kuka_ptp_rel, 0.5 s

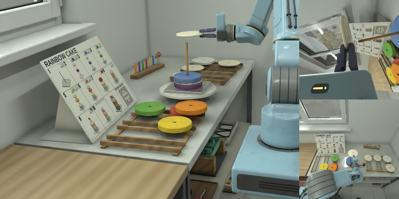R joints 85 29 20 122 -55 -85 -37, 403 -370 255, 100 9 -3, -3 2 -100, 7. Torso joints 447. Base. Camera -21 1301 570, 35 -88 -31, -94 -35 -5

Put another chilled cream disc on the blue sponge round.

PTP_REL {A1 -1.47, A2 -1.79, A3 0.16, A4 4.03, A5 1.28, A6 0.46, A7 -3.77}
GRIP(8.2)
